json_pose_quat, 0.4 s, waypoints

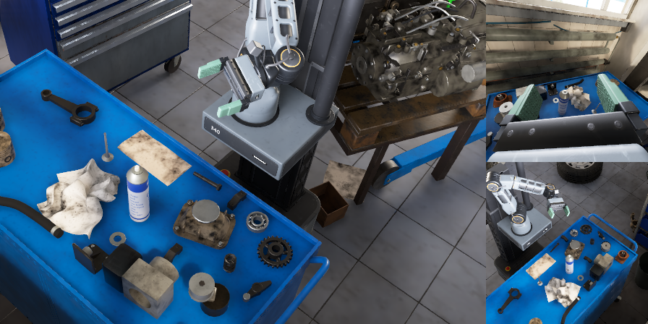R 389 86 403, 91 -41 -9, -36 -88 30, 94. Camera 1146 648 1308, -55 -33 -77, -62 78 11
{"arm": {"position": [0.389, 0.086, 0.403], "rotation": [0.239, 0.738, -0.043, 0.629], "gripper": 0.094}}

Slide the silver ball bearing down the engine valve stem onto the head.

{"arm": {"position": [0.383, 0.133, 0.350], "rotation": [0.164, 0.803, 0.014, 0.573], "gripper": 0.073}}
